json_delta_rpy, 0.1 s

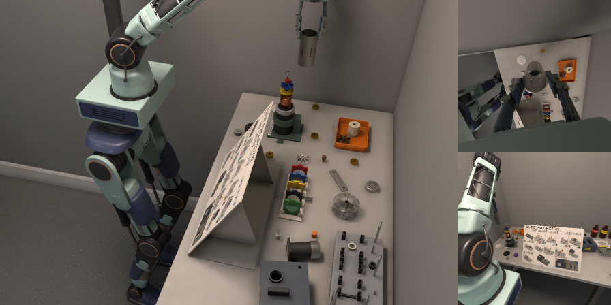R 515 358 341, 0 1 -100, 98 19 0, 57. Base. Camera 697 -1123 1109, -22 71 -66, 95 30 0

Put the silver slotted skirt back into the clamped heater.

{"arm": {"position": {"x": -4.5, "y": -12.2, "z": 16.4}, "rotation": {"roll": 0.0, "pitch": -0.2, "yaw": -10.4}, "grip": 0.34}}
